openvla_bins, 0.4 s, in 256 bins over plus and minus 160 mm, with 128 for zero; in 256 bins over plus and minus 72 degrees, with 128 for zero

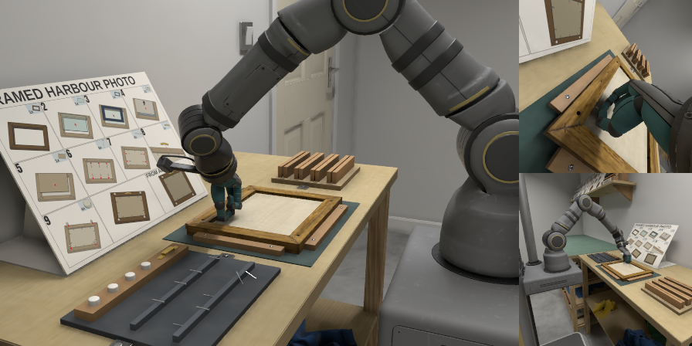R -58 88 938, 2 97 26, 40 -24 88, 0, tips 15 34 91, 16 43 91, 5 37 54. Base. Camera 352, 0 -96 -27

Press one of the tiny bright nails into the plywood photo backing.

124 128 129 129 128 127 0 128 128 128 128 128 128 128 128 128 128 128 128
